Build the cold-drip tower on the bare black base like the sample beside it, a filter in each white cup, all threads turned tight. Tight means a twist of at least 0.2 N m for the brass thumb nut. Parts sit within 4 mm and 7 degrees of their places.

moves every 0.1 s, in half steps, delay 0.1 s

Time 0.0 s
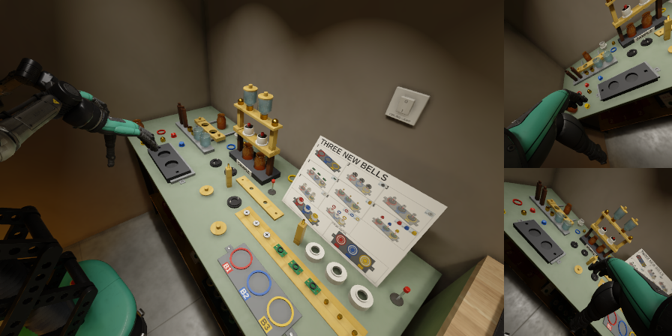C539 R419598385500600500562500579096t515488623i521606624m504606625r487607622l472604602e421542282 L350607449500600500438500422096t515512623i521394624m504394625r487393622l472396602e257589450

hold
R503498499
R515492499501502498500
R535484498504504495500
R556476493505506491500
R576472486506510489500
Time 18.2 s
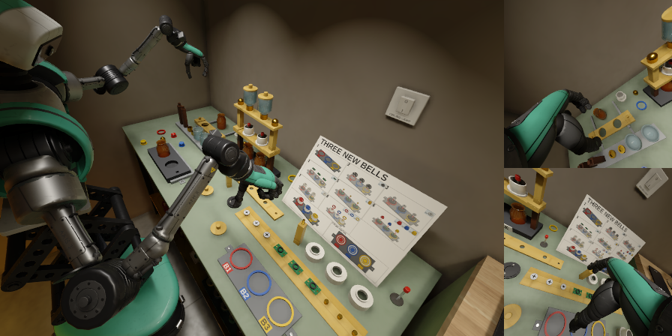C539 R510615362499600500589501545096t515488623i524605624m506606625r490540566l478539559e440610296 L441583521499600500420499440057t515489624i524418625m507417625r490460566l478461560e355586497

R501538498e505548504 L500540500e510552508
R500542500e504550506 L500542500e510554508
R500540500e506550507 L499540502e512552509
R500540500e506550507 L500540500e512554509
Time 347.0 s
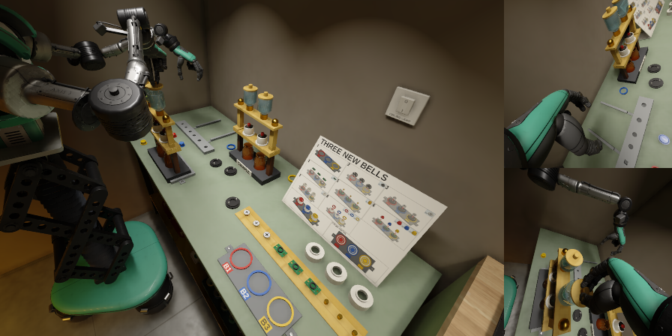C539 R416570457501600500488500599007t516533624i523555625m506556625r490543556l478542551e440551356 L428589535500600499400500498068t515495624i524412626m506412625r490460566l479461559e326566518

R497506501
hold
Rt500510498
hold
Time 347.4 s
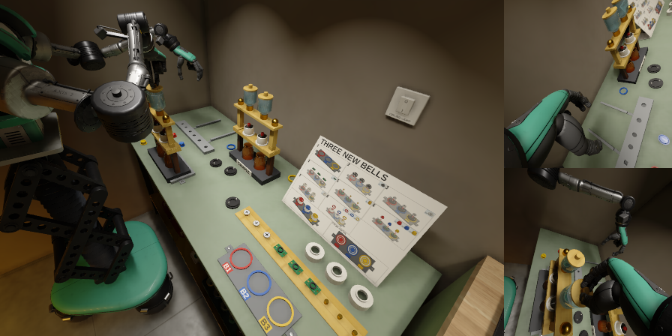C539 R416571458501600500488500599007t515533624i523555625m506556625r490543556l478542551e440552357 L428589535500600499400500498068t515495624i524412626m506412625r490460566l479461559e326566518

R499502497501500498500
hold
R499502497501500498500
hold
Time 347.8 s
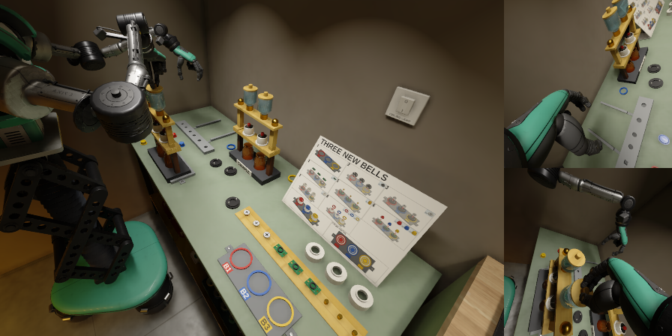C539 R416572457502600501488499599007t515533624i523555625m506556625r490543556l478542551e440552357 L428589535500600499400500498068t515495624i524412626m506412625r490460566l479461559e326566518

R498504499
R498508499
R500510500
R500508500
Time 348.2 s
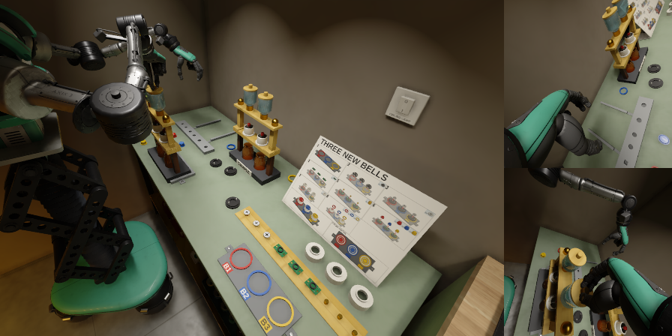C539 R416573457502600501488499599007t515533624i523555625m506556625r490543556l478542551e439552356 L428589535500600499400500498068t515495624i524412626m506412625r490460566l479461559e326566518

R500508500
R500510500t499510497i500495499
hold
hold
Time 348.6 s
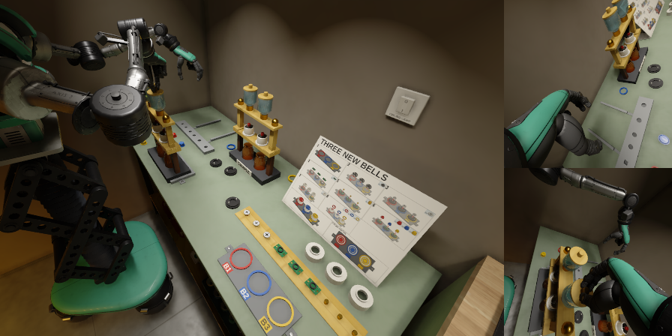C539 R416575457502600501488499599007t515534624i524555625m506556625r490543556l478542551e439553356 L428589535500600499400500498068t515495624i524412626m506412625r490460566l479461559e326566518

hold
R500500500500502500500t500505498i499498499m500497498
Rt501500500i500501500m500499500
Rt500499500m500501500
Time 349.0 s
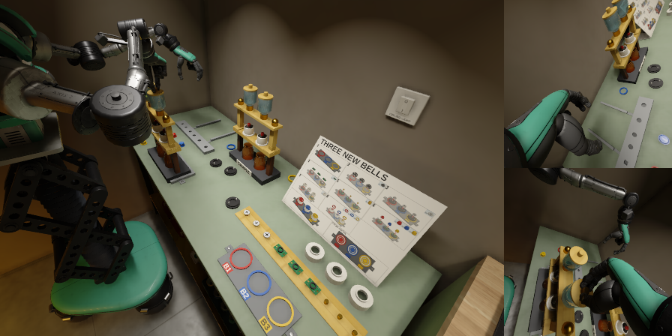C539 R416575457502600501489499599007t515533624i524554625m506557625r490543556l478542551e439553356 L428589535500600499400500498068t515495624i524412626m506412625r490460566l479461559e326566518

R499496497t500499500i500502500m500502500
R501482498500498500500t500498500i500503500m500502500e503486499
R504468495t500497500i500503500m500503500
R515462484500502500500t500492500i500511500m500508500r500500503l500499503
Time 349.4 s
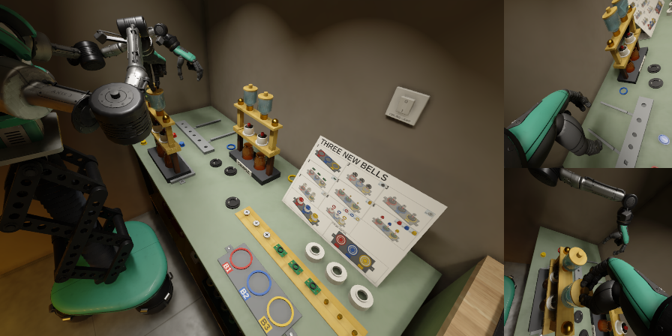C539 R416573457502600501488499599012t515531624i524557625m506559625r490543556l478542551e439552356 L428589535500600499400500498068t515495624i524412626m506412625r490460566l479461559e326566518

R528468470500506500500t500494500i500511500m500509500r500499504
R548484448500510500500r500498507l501498506
R564502426500516500500i499503500
R566516412500520500500m501501500r500500503l500500503
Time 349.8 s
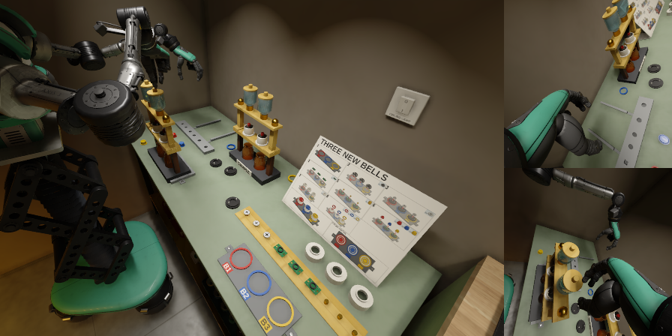C539 R424568449502600501494499600028t515525624i524568625m506568625r490541562l478540555e438549349 L428589535500600499400500498068t515495624i524412626m506412625r490460566l479461559e326566518

R555526405498524499500r500500502l500500502
R545534404498528499500t500501500r500500502l500500502
R539540403497530501500
R538546405499532502500r500500502
